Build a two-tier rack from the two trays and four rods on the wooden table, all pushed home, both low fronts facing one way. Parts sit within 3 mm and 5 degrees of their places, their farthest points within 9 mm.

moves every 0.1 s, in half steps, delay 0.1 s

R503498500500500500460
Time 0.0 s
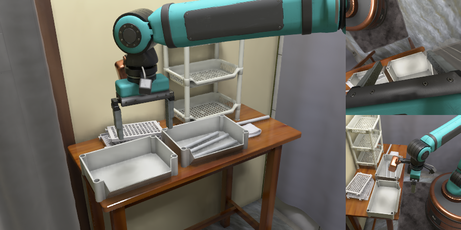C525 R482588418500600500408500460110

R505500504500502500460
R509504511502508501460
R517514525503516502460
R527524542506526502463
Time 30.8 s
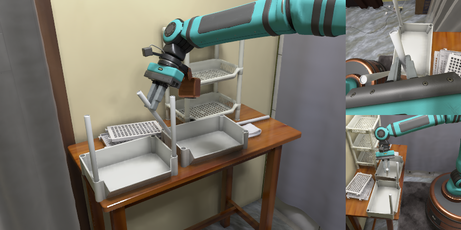C525 R476594466456576451426500567013

R376482467467488528500
R372486476468486527500
R370490485470484525500
R370494495471484523500
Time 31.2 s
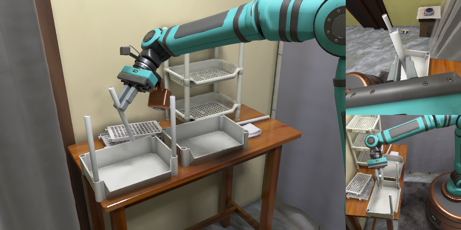C525 R453591461451557435420500560013

R374496503470484520500
R386502511472484519500
R403508514475486517500
R432512512482490512500
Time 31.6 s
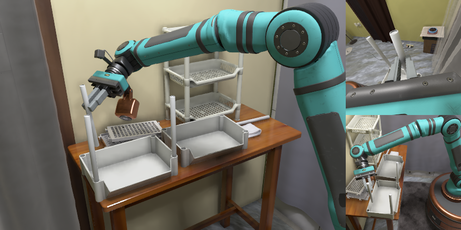C525 R432592462453540421414500552013

R460510508490494507500
R483504503
hold
hold
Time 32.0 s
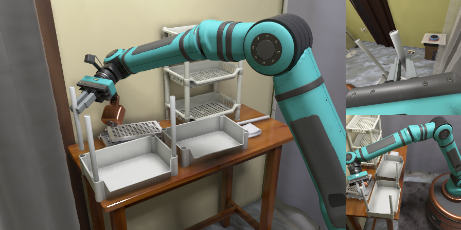C525 R427593463454534418413500549013

hold
R501506498
R501514498
R500522500
R500526500
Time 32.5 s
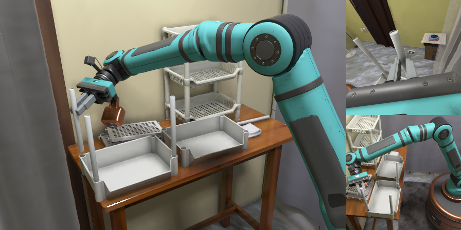C525 R426596463454534418413500549013

R502526501
R503522500
R503520500501498498500
R501518498
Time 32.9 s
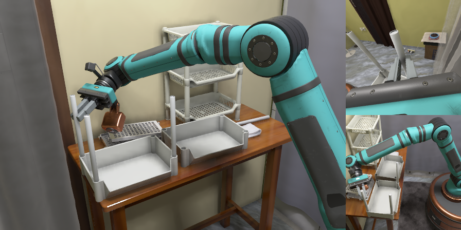C525 R426600464454534418413500549013

R501520498502500497500
R501518498
R501516498
hold
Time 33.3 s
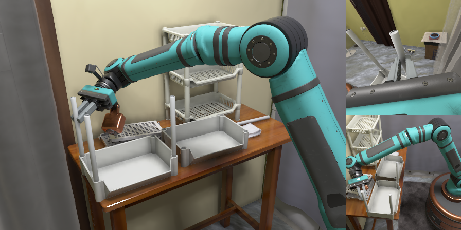C525 R426601464454534418413500549013

hold
R500508497502500497500
R500500497501500498500
hold
R501498498500500500513
hold
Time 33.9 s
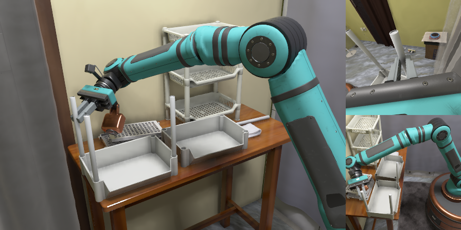C525 R426601464454534418413501549021

hold
hold
R506494499
R509492509
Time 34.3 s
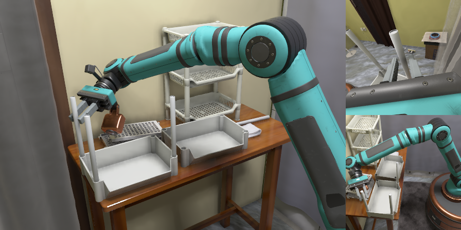C525 R426601464454534418413500549026

R518488520
R534484532504494498500
R550482536508490496500
R568486529514480495500
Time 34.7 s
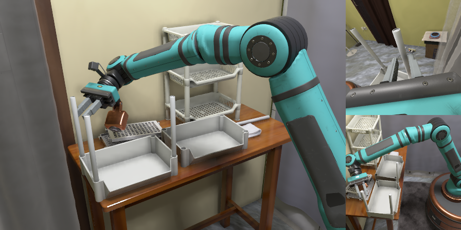C525 R431599468457536417412500547026

R578492515517474493500
R584500499521466491500
R586504493526464492500
R586508493527462493500
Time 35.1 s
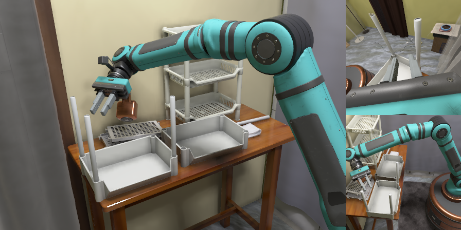C525 R445599470474548416405500530026

R586508493527462493500
R585508495527462493500
R586508498528462496500
R584508499528462498500
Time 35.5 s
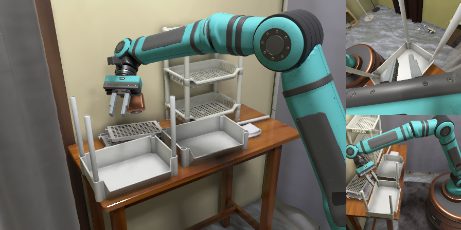C525 R460601470494562422400500508026

R585508502530462500500
R581510504529462501500
R581508507530462502500
R580510509529462504500
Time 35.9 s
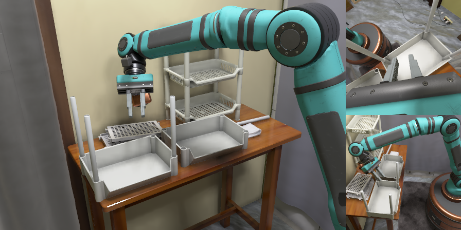C525 R476603471512577437402500482026

R579506510528464506500
R578508512527464507500
R577508514527464510500
R578508515527464510500
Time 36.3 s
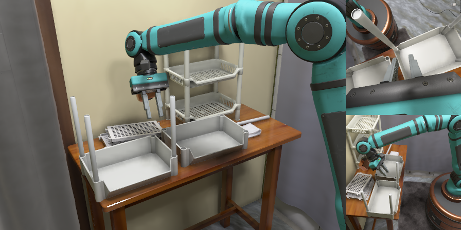C525 R488605473519586452407500463026

R577508516526464512500
R575508520527464514500
R574508521525464516500
R574508521525464516500
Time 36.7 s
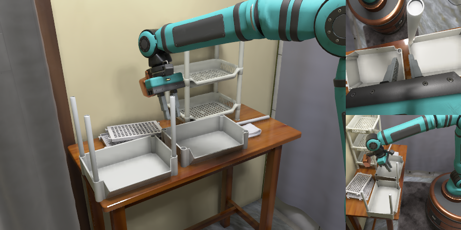C525 R501607477520594471418499443026

R574508524524464518500
R571508524523464519500
R572508527522464521500
R572508527519466521500
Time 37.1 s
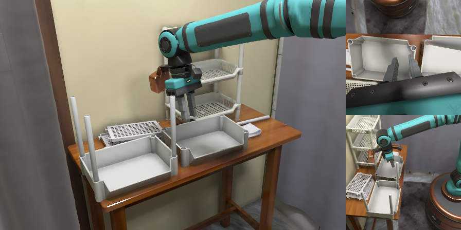C525 R514609482513598488433500426026

R570508529518466523500
R572508530518466523500
R571510532517464525500
R570510533516464526500
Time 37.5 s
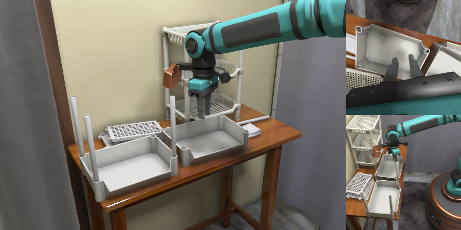C525 R526611487500600500451500413026

R570510536513466527500
R572508537513466527500
R572508540512466528500
R571510542510464527500
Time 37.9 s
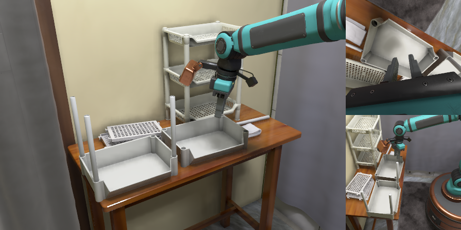C525 R540613495479598505473500404026

R573510546507464527500
R574512548504464528500
R576512552503466530500
R578512556503466530500
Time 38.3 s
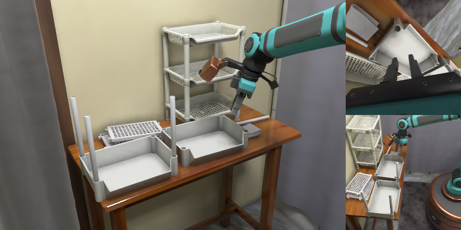C525 R553616504461592501495499400026

R580512560502466528500
R581514569500466527500
R582516574497466528500
R585518581496466526500
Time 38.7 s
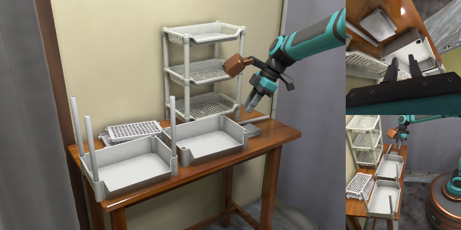C525 R566618515448585493514500401026

R585518587494468525500
R582518591495472521500
R578520596494476518500
R572520602495480516500
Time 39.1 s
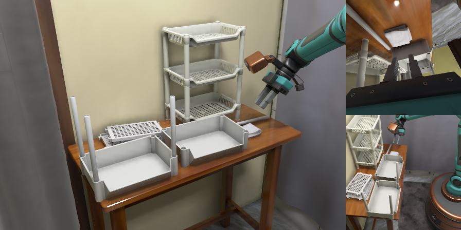C525 R581622532438576479532500405026

R568520604495484514500
R559522599497488508500
R549520590499492504500
R531516567499496502500
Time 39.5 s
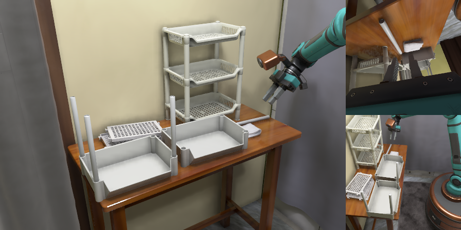C525 R592626551436571472540500408026

R518512543
R508506520500500500500
hold
hold
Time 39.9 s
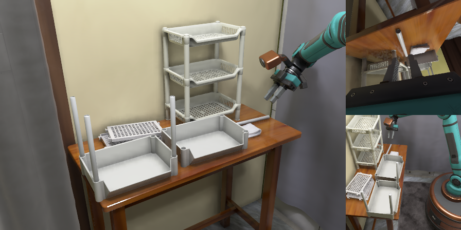C525 R594628557435571471541500409026

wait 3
R498496496
R495496496
hold
hold
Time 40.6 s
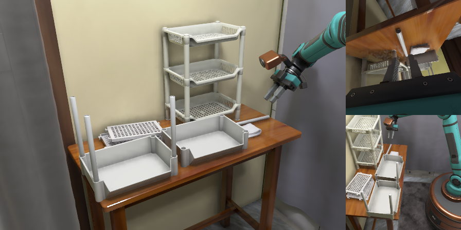C525 R594628557435571471540500409026

R500498497
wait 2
R495508496
R490522493
R483544490
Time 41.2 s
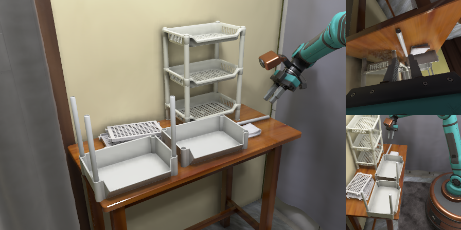C525 R593631556435571471540500409026

R478562486
R475568484
R476564485
R481546489
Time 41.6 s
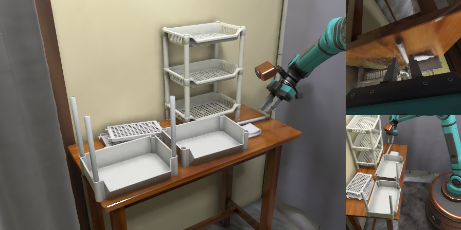C525 R589641554435571471540500409026

R486532492
R491518496
R494510495
R497504498
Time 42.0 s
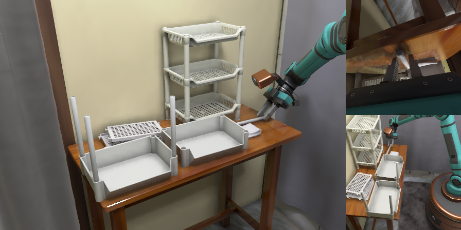C525 R587646553435571471540500409026

hold
hold
R498496499500500500474
hold
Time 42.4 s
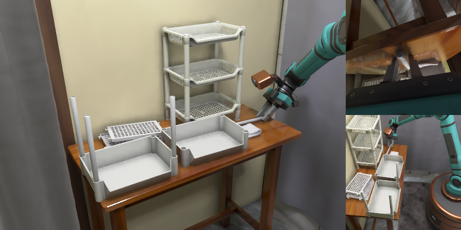C525 R587647553435571471540500409014

hold
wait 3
R501486496
R503470492
R509442484501500498500
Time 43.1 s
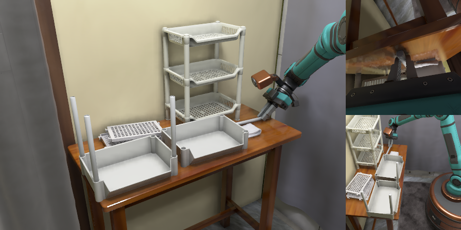C525 R587646553435571471540500409013

R516420475504498495500
R523400462504494491500
R526390450505492489500
R525386444506490485500
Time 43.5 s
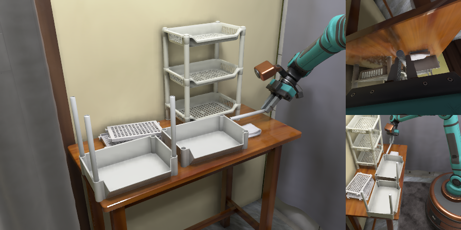C525 R590632548438573472542500409013

R522384439507486483500
R510386438510484480500
R500386438511482481500
R484390437512482479500
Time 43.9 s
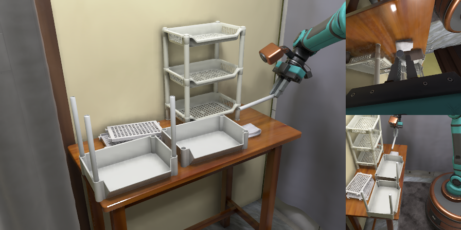C525 R594611538449581471549500413013

R473394438514480478500
R455402440515478476500
R439408444516478477500
R422418448516478477500
